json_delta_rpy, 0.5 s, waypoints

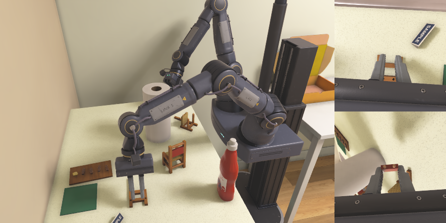R 416 -78 78, 41 59 -69, -56 -43 -71, 28. L 613 429 49, 1 38 -93, 100 -4 0, 18. Base. Camera 615 977 686, -15 -83 -53, -98 19 -2

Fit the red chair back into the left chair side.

{"right": {"position": {"x": -20.3, "y": 21.5, "z": 6.6}, "rotation": {"roll": -22.4, "pitch": -13.2, "yaw": 26.0}, "grip": 0.00}, "left": {"position": {"x": 0.1, "y": 0.0, "z": 0.0}}}
